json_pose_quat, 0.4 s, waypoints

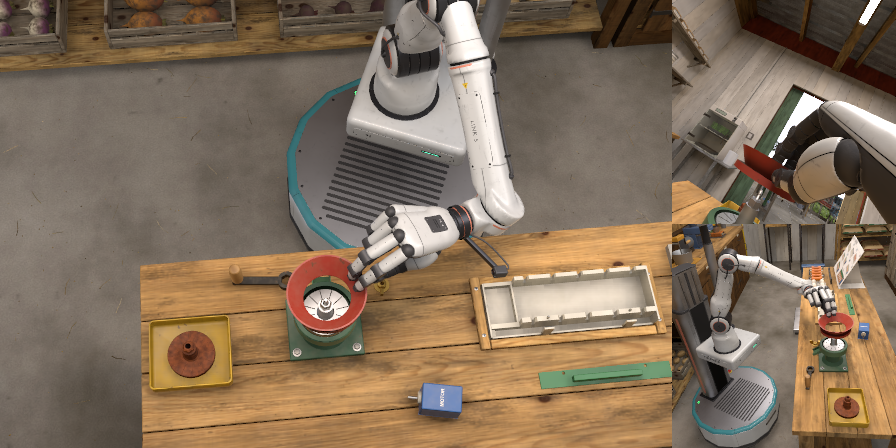R 681 69 218, 61 -63 -49, 31 -38 87, 0, tips 21 62 175, 33 82 178, 8 81 179, -14 61 80, -31 60 72. Base. Camera 1255 158 1764, -39 -10 -91, -30 95 3
{"arm": {"position": [0.681, 0.069, 0.218], "rotation": [0.465, 0.806, 0.307, 0.200], "gripper": 0.000, "thumb": [0.021, 0.062, 0.175], "index": [0.033, 0.082, 0.178], "middle": [0.008, 0.081, 0.179], "ring": [-0.014, 0.061, 0.080], "little": [-0.031, 0.060, 0.072]}, "base": [0.000, 0.000, 0.000]}

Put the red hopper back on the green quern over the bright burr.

{"arm": {"position": [0.678, 0.067, 0.166], "rotation": [0.471, 0.806, 0.303, 0.193], "thumb": [0.023, 0.085, 0.165], "index": [0.031, 0.068, 0.173], "middle": [0.008, 0.067, 0.172], "ring": [-0.015, 0.061, 0.080], "little": [-0.030, 0.060, 0.072]}}
